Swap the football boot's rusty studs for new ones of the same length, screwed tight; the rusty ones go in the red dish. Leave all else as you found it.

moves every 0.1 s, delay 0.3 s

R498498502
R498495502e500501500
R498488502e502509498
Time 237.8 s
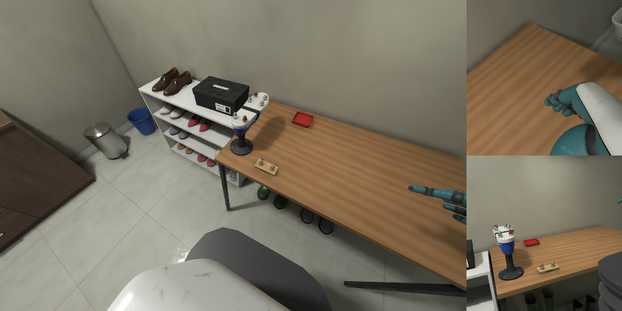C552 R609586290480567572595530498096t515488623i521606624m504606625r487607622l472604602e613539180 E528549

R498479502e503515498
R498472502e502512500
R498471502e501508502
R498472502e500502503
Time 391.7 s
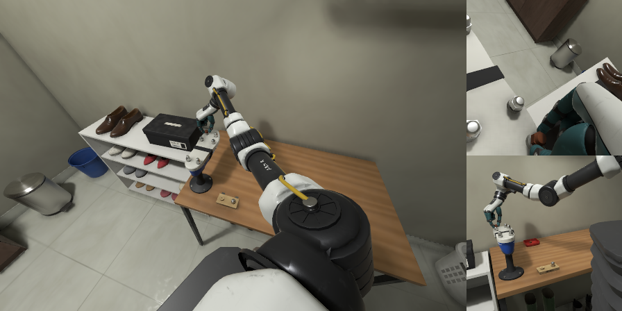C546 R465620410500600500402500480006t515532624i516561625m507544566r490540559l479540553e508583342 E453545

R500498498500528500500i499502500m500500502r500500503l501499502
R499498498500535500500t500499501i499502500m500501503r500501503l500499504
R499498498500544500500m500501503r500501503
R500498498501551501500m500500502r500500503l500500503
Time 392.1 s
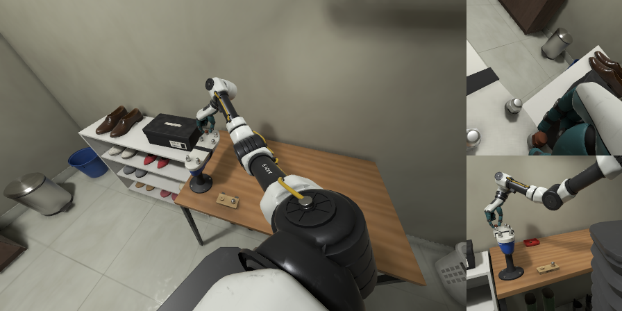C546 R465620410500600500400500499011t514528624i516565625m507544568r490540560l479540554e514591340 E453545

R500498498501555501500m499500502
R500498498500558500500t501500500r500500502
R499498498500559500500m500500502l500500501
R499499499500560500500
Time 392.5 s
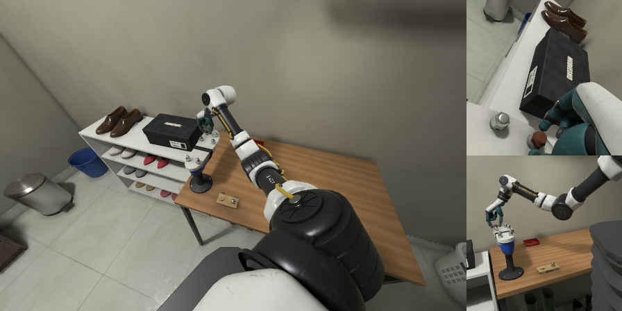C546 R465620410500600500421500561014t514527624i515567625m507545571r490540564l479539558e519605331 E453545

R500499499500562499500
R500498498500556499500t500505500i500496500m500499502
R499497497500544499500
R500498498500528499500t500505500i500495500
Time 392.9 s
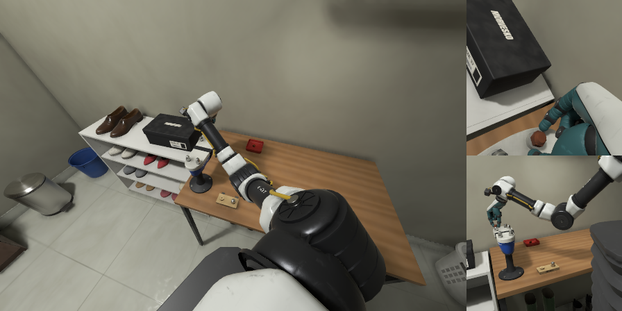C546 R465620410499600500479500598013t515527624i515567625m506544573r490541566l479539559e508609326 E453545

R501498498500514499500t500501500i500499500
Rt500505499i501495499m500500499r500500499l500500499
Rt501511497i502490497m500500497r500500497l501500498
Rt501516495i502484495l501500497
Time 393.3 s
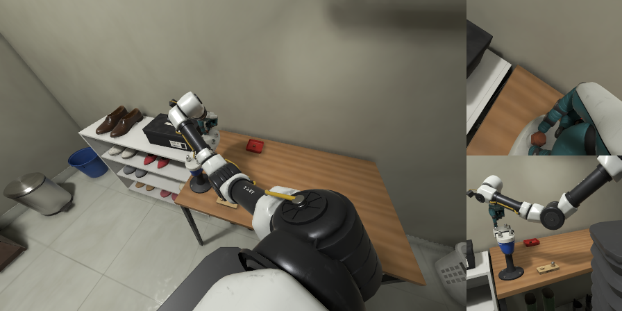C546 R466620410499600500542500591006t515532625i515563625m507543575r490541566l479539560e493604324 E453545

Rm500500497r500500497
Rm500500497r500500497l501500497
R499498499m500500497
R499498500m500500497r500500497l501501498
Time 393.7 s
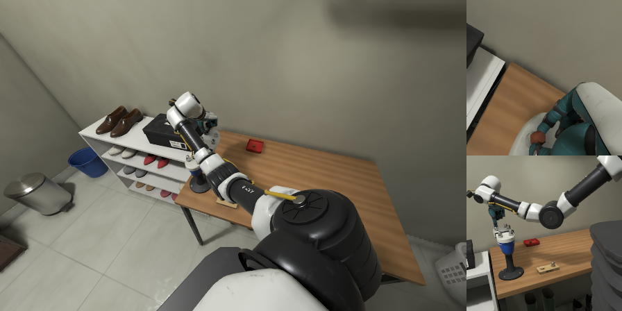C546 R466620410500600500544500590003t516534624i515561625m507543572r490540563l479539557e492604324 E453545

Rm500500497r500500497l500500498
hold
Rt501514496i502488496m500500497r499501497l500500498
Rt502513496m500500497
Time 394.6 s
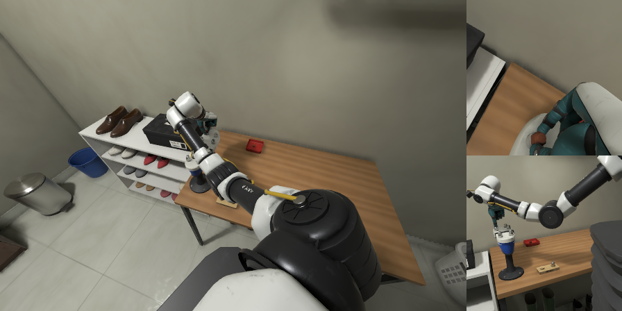C546 R465620410500600500539500592004t515534624i516561625m507544564r490541557l479540552e494605324 E453545

R499498499500438500500t502516495i502488496
R498498498500439501500
R498498498500440501500i502487496
R498498498500442501500
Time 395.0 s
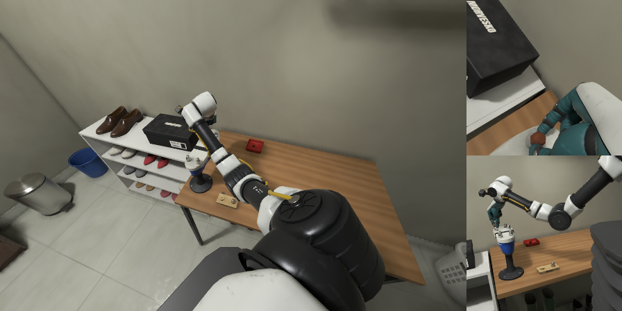C546 R465620411501600499475501597004t516533624i516560625m507545563r490542556l478541551e508609327 E453545

R499498498500447501500
R499498498500453501500
R499498498500457501500t501511497i502490497
R499498498500463501500t500504499i500497499
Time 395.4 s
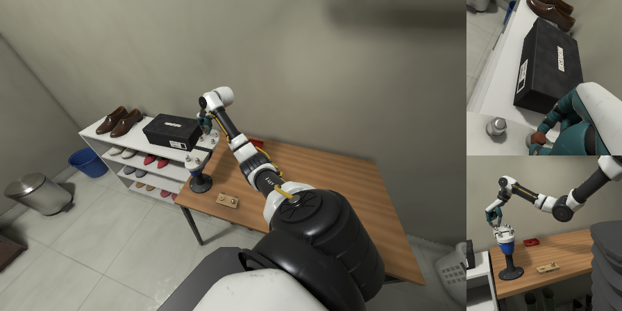C546 R465620410502600500412501548004t516533624i516560625m507545563r490543556l478541551e518601334 E453545

R500498498500471500500t500499500i500501500
R500498498500485500500t500497500i499503500
R500498497500504500500t500496500i500505500
R501498498500518500500i500504500
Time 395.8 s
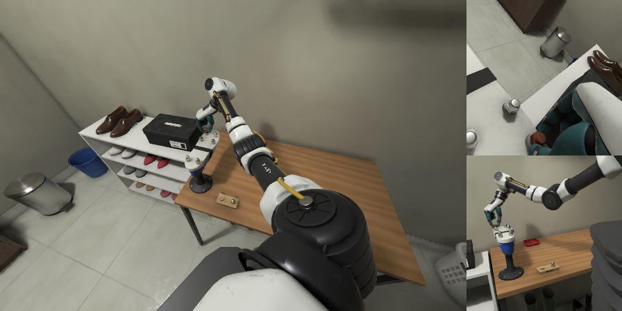C546 R465620410500600500401500485005t516533624i516560625m507545563r490543556l478541551e508583342 E453545

R502498498500523500500t500498500i500502500
R501498498500524500500i500501500m500499504r500499502l500499502
R500498498501530500500m500499506r500498506l501498505
R500498498501540500500t500499500i500501500r500498504l500499504
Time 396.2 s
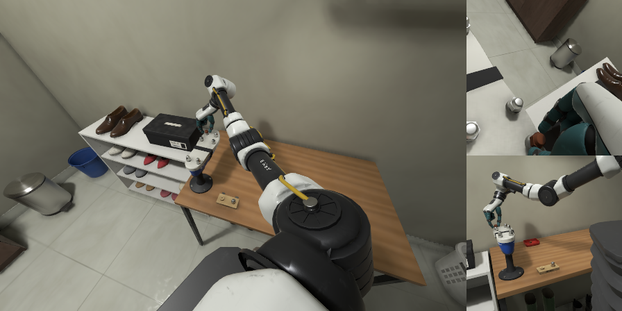C546 R465620410500600500401500488011t515529624i515565625m507545563r490543556l478541551e511586342 E453545

R500498497500548500500m500498505r500497504l500499503
R500498497500553500500m499498504r500498504l500500502
R499499498500556501500m499499504
R499499499500559500500l501500502
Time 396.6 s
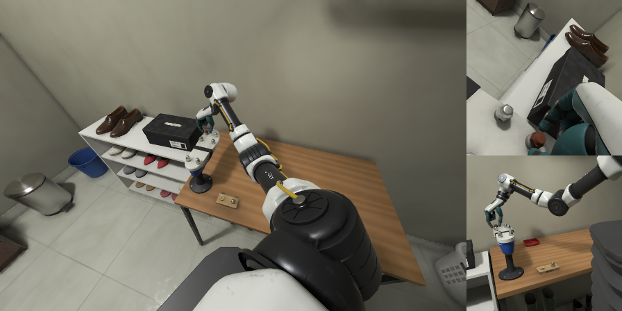C546 R465620410501600500407500537013t515528624i515566625m507544568r490541560l478540555e520601335 E453545

R500498499500561500500m500501502r500500502
R500498498500562499500m500501502l500500502
R500498498500559499500t500505500i500496500r500501502l500500502
R499498498500550499500
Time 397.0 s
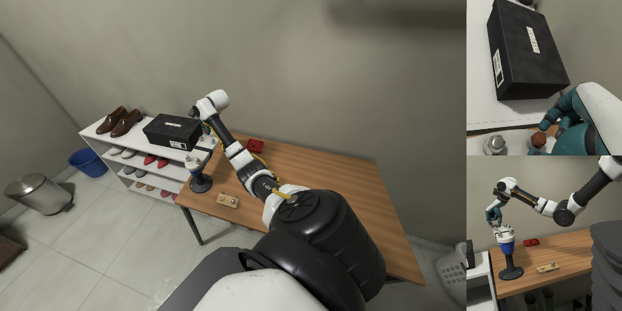C546 R465620410499600499450500587012t515527624i515567625m506542572r490539564l478539557e514608329 E453545

R500498498500537498500t500505500i500496500
R500498498500521498500t500503500i500496500
Rt500504499i500497499r500500499
Rt501509497i501492497m500500498r500500497l500500498
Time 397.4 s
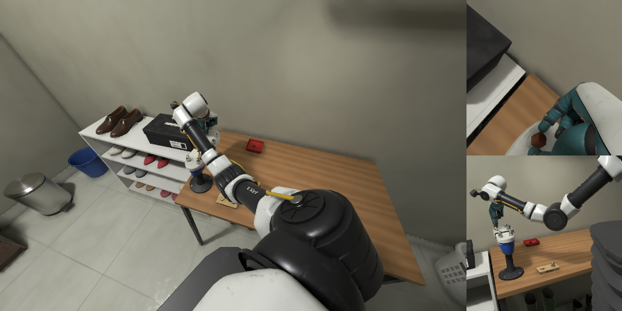C546 R465620410499600500526500596008t515530624i516564625m506543574r490540566l479539559e496607324 E453545

Rt501514495i502487495m500500497
Rt501514495i502487496m500500497r500500497l501500497
R500498499500488500500m500500497r500500497
R500498499500466500500t501512496i502489496m500500497l501501498
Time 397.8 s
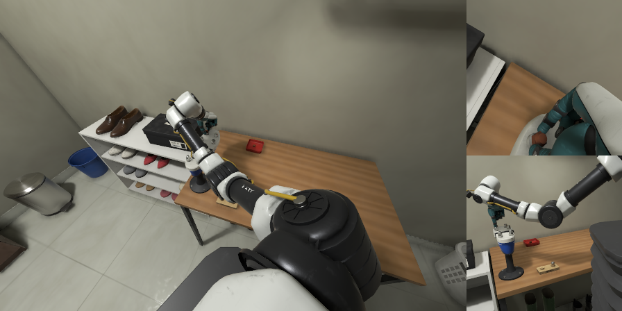C546 R465620410500600500544500590004t515533624i516561625m506544573r490540565l478539558e492604324 E453545

R501498499500448500500i502489496m500500497r500500497l500500498
R501498499500441500500m500500497r500500497l500500498
R500497499500440501500i501490497m500500497l500500498
R499497499500440501500t501512496m500500497r500501497l500501498
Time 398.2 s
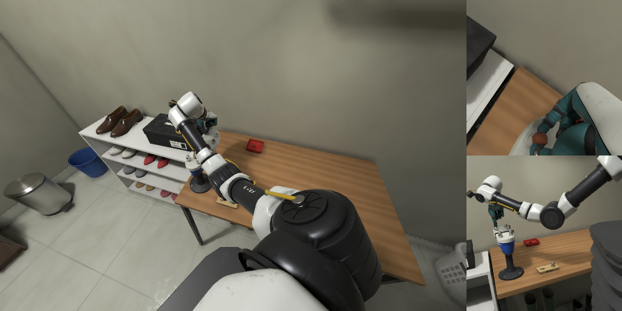C546 R466620410501600500517500599003t515534624i516560625m506544569r490540561l479540555e501608324 E453545

R499497499500440501500
R500497499500442501500t501512497m500500497l500501498
R500497499500445501500i501491497m500501498r499501499
R500497499500448501500
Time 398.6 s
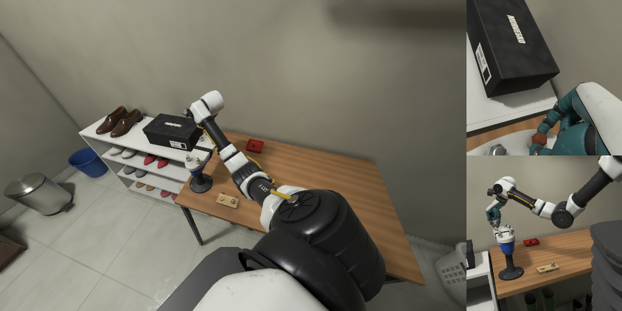C546 R465620410501600500439501580004t515533624i516560625m506544566r491541558l479540553e517606331 E453545

R499497499500452501500
R499495498500462501500m500501499r500501499l500501499
R499494498500472501500
R500494498500484501500
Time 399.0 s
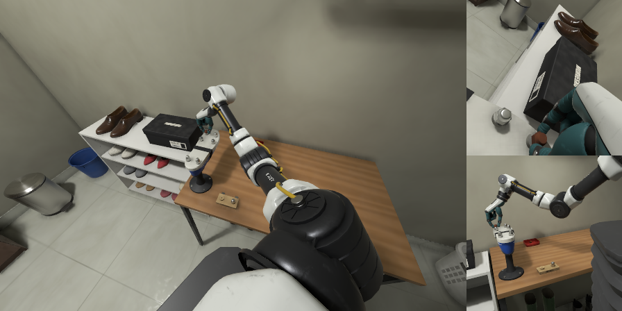C546 R465620410501600500403501526004t516533624i516560625m506545563r490541557l478541551e517597337 E453545

hold
hold
hold
hold
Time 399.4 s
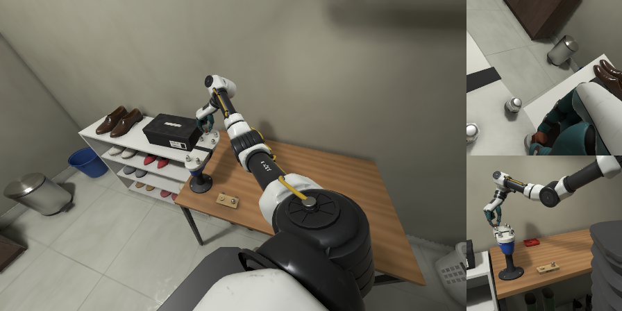C546 R465619410500600500401500484004t515534624i516561625m507546562r490542556l478542551e510584342 E453545

hold
R500498497
hold
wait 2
R500490498
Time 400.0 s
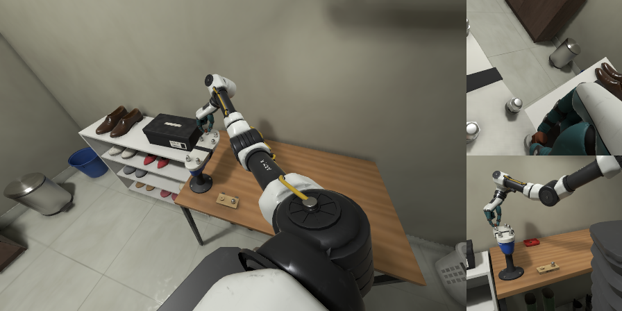C546 R465619410500600500401500484004t515534624i516561625m507546562r490542556l478542551e510585342 E453545

R501483499
R505481504502505501500
R510486510504510503500
R515494514506515504500
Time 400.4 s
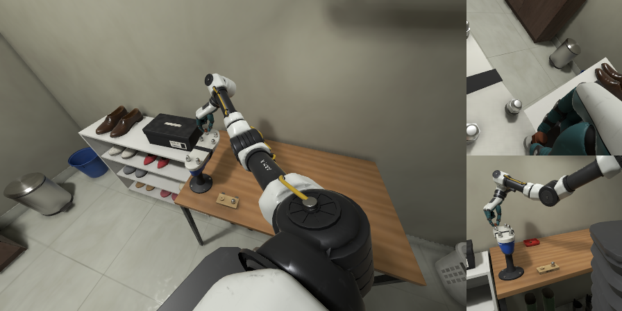C546 R465617410500600500401500484004t515534624i516561625m507546562r490542556l478542551e510584342 E453545

R517500516508517505500
R518505515508519505500
R518506514508519505500
R518506512507519505500
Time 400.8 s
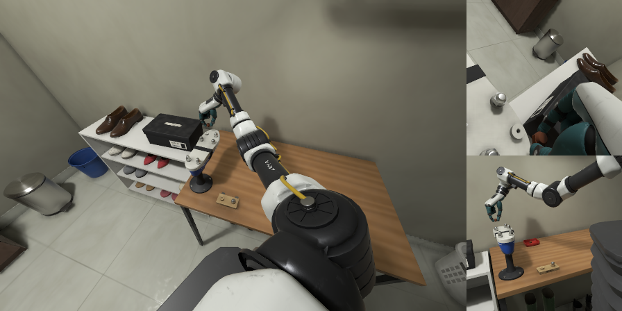C546 R469613415497600506400497499004t515534624i516561625m507546562r490542556l478542551e515586342 E453545

R518506511507518505500
R518508510507519505500
R519509509507519505500
R520510507506519505500
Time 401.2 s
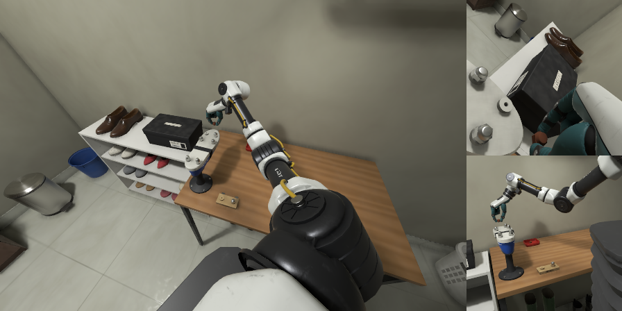C546 R476616422493598518404489524004t515534624i516561625m507546562r490542556l478542551e528594339 E453545

R520510507506518505500
R522511507505519505500
R523511508505519505500
R525511508505519506500
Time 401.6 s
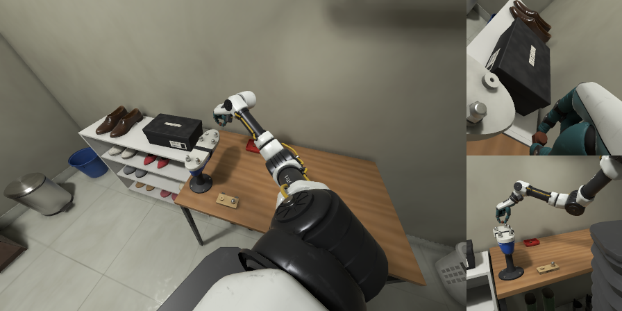C546 R484621426493596528414480547004t515534624i516561625m507546562r490542556l478542551e541599334 E453545

R526512507505519506500
R528512506505519506500
R528512506505519506500
R529512506504519506500
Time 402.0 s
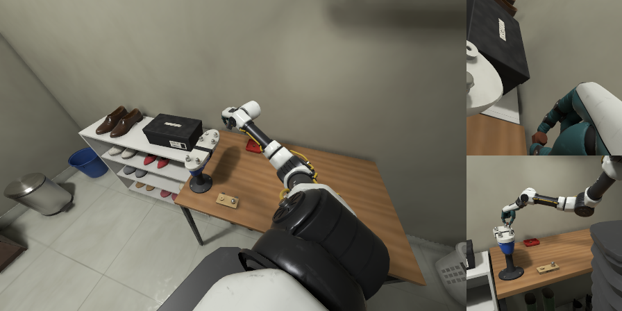C546 R493626430494593536431470566004t515534624i516561625m507546562r490542556l478542551e550602329 E453545

R530513505503519507500
R531514504503519508500
R531514504503519508500
R531515503503519508500
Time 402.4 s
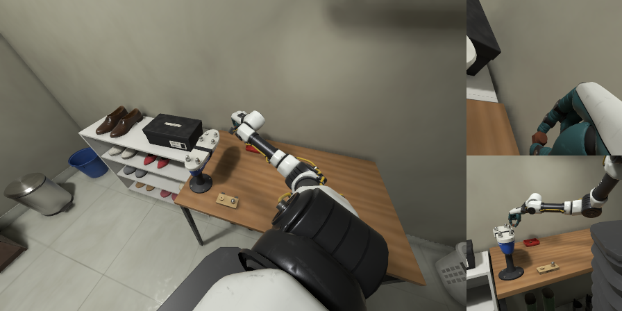C546 R505631434496590542453461579004t515534624i516561625m507546562r490542556l478542551e556604325 E453545

R531516502502519508500
R529515502502519508500
R528514502503519508500
R528515501503519508500
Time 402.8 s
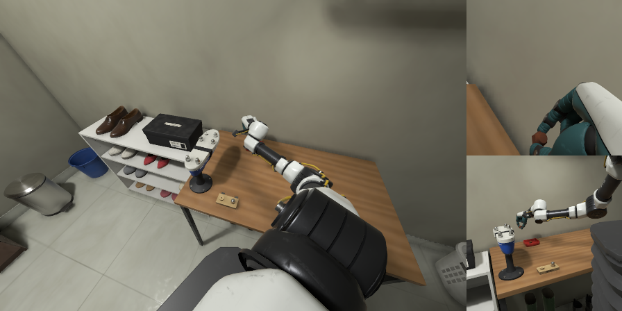C546 R519638436498588547483454587004t515534624i516561625m507546562r490542556l478542551e561606320 E453545

R529515500503518509500
R528516500504518509500
R525518499505517507500
R517520499504512505500
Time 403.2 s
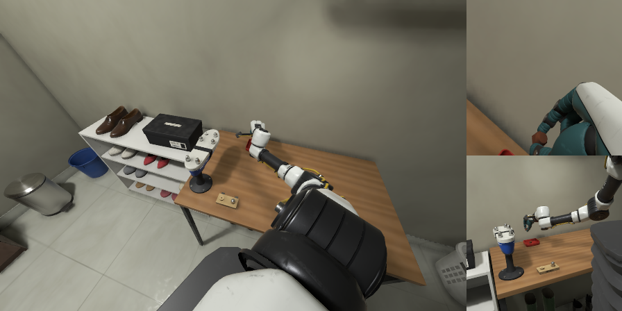C546 R529644437500587550507450587004t515534624i516561625m507546562r490542556l478542551e560608318 E453545

R508518499502507503500
R503511499
hold
hold
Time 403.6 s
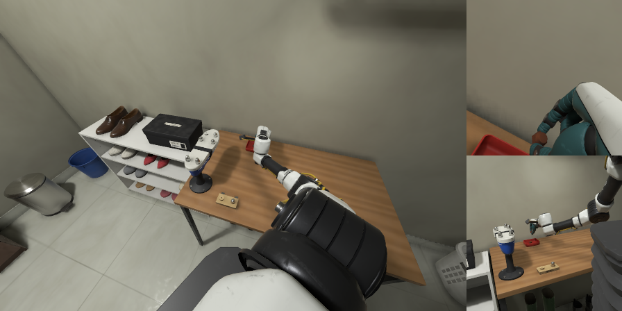C546 R538652437502584554528448580004t515534624i516561625m507546562r490542556l478542551e558611317 E453545

hold
hold
R499498499
R499498500
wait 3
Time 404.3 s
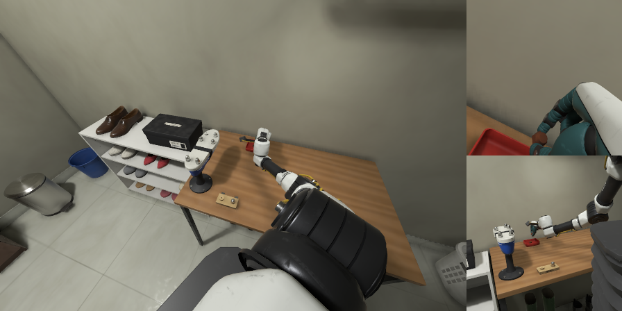C546 R539654437503584554530448580004t515534624i516561625m507546562r490542556l478542551e556612317 E453545

R499507497
R499516497
R499523497
R500522498
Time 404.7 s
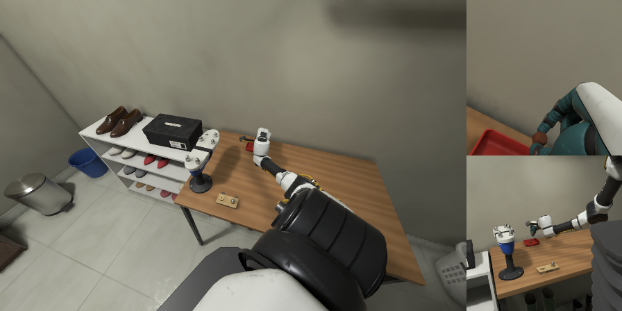C546 R538654438503584554530448580004t515534624i516561625m507546562r490542556l478542551e556612317 E453545

R500518498
R499513498t501508497i501492498r500501500
R499504498t500503499i500497499r500501500
R500498498t500499500i500501500r500499500
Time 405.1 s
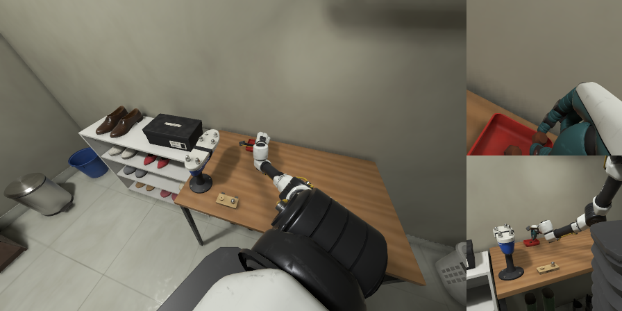C546 R539664437503584554530448580004t515534624i516561625m507546562r490542556l478542551e550615317 E453545

Rt500497500i500503500r500499500
Rt500496500i500504500
hold
R499497499t500496500i500501500m500499503r500499502l500499502
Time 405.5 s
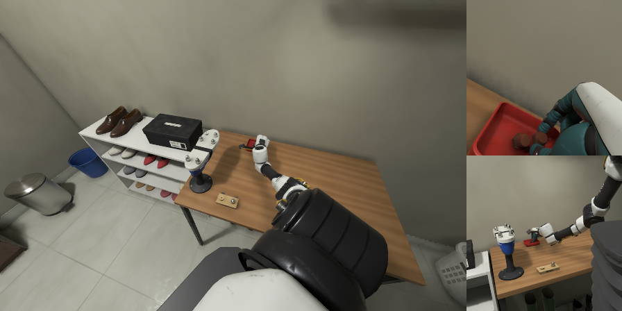C546 R538666437503584554530448580006t515533624i515563625m507546562r490542556l478542551e549615317 E453545

Rm500499506r500499503l500499503
Ri500501500r500499508l501498506
Rm500498505l500499503
R500494499m500499504
